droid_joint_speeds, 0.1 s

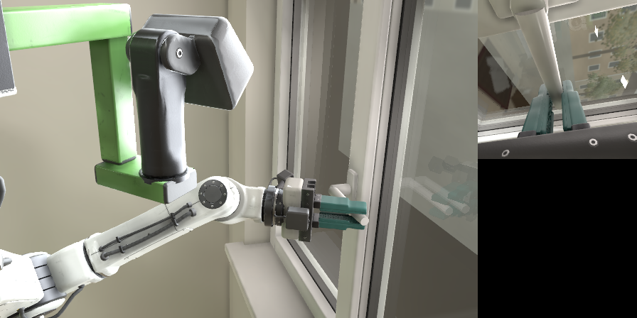R joints -140 52 75 116 86 32 -58, 540 552 1166, 94 33 -1, 1 0 100, 17. Torso joints 495. Camera 738 -146 1524, -49 80 -35, 85 52 0

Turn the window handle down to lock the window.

[-0.03, 0.03, 0.05, 0.03, 0.08, 0.02, 0.02, 1.00, 0.000]
